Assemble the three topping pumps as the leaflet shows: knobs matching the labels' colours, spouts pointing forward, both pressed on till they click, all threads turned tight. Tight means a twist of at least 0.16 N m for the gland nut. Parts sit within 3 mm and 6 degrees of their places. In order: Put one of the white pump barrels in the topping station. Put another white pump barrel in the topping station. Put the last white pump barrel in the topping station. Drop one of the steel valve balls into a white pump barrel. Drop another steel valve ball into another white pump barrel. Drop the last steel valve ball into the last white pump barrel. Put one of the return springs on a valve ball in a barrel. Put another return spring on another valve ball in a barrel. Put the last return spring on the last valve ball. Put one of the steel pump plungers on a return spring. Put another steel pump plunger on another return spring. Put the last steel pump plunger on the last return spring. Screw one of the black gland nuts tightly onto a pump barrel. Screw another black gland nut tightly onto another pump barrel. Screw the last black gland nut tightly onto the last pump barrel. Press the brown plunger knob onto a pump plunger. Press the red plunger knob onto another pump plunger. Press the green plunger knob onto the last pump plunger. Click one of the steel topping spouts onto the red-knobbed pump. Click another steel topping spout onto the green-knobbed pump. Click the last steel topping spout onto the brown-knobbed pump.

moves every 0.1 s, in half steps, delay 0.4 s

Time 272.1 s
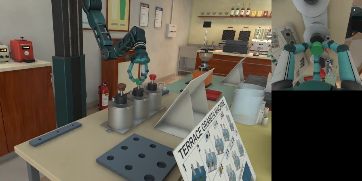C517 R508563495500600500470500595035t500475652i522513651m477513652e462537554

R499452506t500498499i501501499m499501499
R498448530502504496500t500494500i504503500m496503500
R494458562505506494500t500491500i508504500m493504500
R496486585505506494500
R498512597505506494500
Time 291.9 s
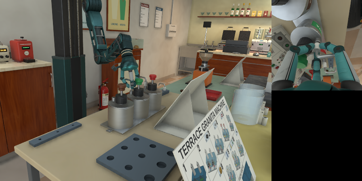C517 R499573502517598509483494598015t500485652i515508651m487508652e449544561

R500528500t500522487i475486483m527484481
Rt500523487i474485482m528484480
R500520500
R500506500
R500502500
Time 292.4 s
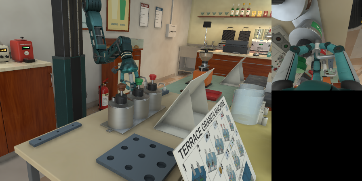C517 R499575502518598508482495598015t500485652i514508651m487508652e449544562

R500502500
hold
R498502499
hold
Rt500512494i486492492m515491491
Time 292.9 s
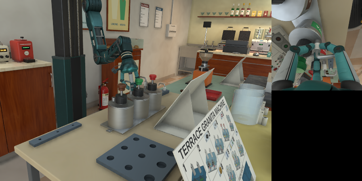C517 R499575502517598509483494598015t500485652i514508651m487508651e449545562

R499500497t500499500i499500500m501500500
Ri501500500m499500500
R499498497t500498500i501501500m499500500
R499494497t500498500i501501500m499500500
R498490495t500497500i502501500m499501499
R498486495t500489500i508504500m493504499
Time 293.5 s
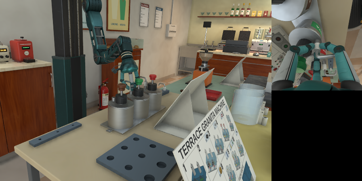C517 R499575502517598509482494598016t500485652i515509651m486508652e449545561

R496482496t500486500i509505501m490506499
R495476493t500491500m490506499
R494468490m495503500
R495460493m499500500
R497452496m501499501
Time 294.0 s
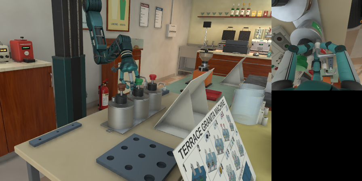C517 R498573501517598509483494598025t500480652i518510651m482511652e449544560

R500438504498500499500
R504420515
R509422536
R519446565501502498500
R526480587
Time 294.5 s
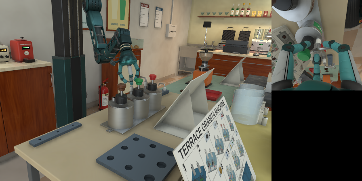C517 R497564499517598509483494598043t500470652i525515652m474515652e451542556

R530508597
R533524599503502499500
R535530596
R537530592
R539530591503500499500
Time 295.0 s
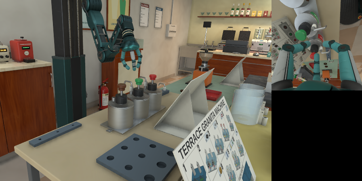C517 R501548512519598507484496599043t500470652i525515652m474515653e457541557

R544530591501502498500
R547530590501502498500
R547530589
R550530588503500499500
R554530585502502496500
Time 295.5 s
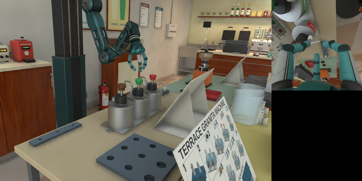C517 R510556538520598508485495599043t500470652i525515652m474515653e455545573

R556528581
R558528580
R560528581503502499500
R563530580
R564528577502500496500
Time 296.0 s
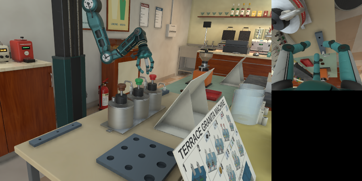C517 R523564562521597508487495599043t500470652i525515652m474515653e456546583

R567528576502500496500
R569528572501502498500
R567528567501502498500
R564528561
R553530551502500496500
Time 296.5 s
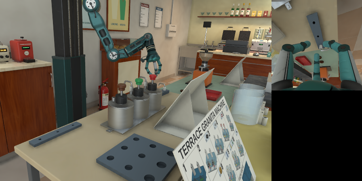C517 R540572584523597508488494599043t500470652i525515652m474515653e465543591

R540530536
R523522521501502498500
R507510508
R500502500
hold
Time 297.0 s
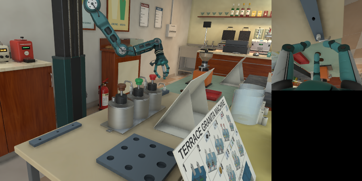C517 R557580602524597509489494599043t500470652i525515652m474515653e478534599

hold
hold
R496536491500498500500
R492570485500496500500
R496582494
